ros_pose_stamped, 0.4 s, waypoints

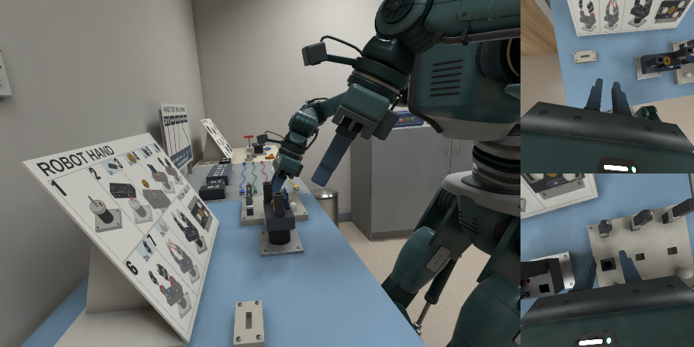R 481 -110 68, 47 0 -88, 1 -100 0, 42. L 425 247 206, 47 -17 -86, -34 -94 0, 18. Base. Camera 520 631 301, -2 -97 -22, -100 4 -8
right_pose: {position: {x: 0.4813, y: -0.1099, z: 0.0678}, orientation: {x: -0.970, y: -0.005, z: -0.243, w: 0.000}}
right_gripper: {position: 0.0418}
left_pose: {position: {x: 0.4246, y: 0.2472, z: 0.2056}, orientation: {x: 0.951, y: -0.165, z: 0.256, w: 0.047}}
left_gripper: {position: 0.0180}
base: {forward: 0.0000, left: 0.0000, turn_left: 0.000}

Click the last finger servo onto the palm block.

right_pose: {position: {x: 0.4825, y: -0.1098, z: 0.0655}, orientation: {x: -0.970, y: -0.005, z: -0.243, w: 0.001}}
left_pose: {position: {x: 0.4246, y: 0.2473, z: 0.2055}, orientation: {x: 0.951, y: -0.165, z: 0.256, w: 0.047}}
